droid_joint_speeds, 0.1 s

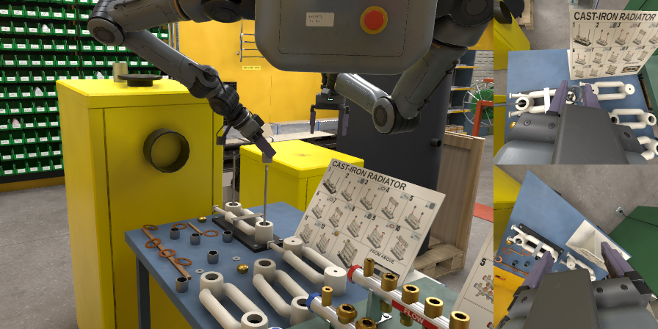R joints 30 -12 -28 79 12 -112 19, 535 6 348, 0 0 -100, 0 -100 0, 94. L joints 64 75 -109 128 -16 -11 56, 344 181 308, 30 -60 -74, -89 -45 0, 32. Torso joints 681. Base. Camera -940 15 608, 95 17 -26, 18 -98 3

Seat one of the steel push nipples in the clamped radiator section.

[0.00, -0.01, 0.00, -0.01, 0.00, 0.01, 0.00, 0.00, -0.42, -0.27, -0.10, -0.44, 0.56, 0.01, -0.34, 0.99, 0.001, 0.000, 0.000, 0.00]
